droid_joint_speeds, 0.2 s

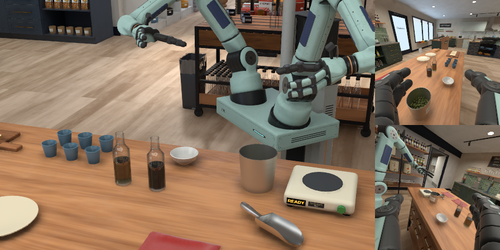R joints -10 24 -14 96 33 110 -76, 541 -25 350, -14 99 -7, 97 16 20, 152, tips 0 -92 177, 15 90 178, -15 90 178. L joints 72 -10 -10 116 30 113 -69, 350 536 323, 90 -38 -21, -37 -92 9, 126, tips 0 76 177, 15 -73 178, -15 -73 178. Torso joints 461. Camera 1265 1777 804, -38 -84 -38, -91 42 -2

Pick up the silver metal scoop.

[0.00, 0.00, 0.00, 0.00, 0.00, 0.00, 0.00, 0.00, 0.000, 0.000, 0.000, 0.000, 0.000, 0.000, 0.000, 0.000, 0.000, -0.15, 0.32, 0.23, -0.54, 0.05, -0.50, 0.04, 0.27, 0.000, -0.021, 0.001, 0.000, 0.037, 0.000, 0.000, 0.037, 0.000, 0.000]
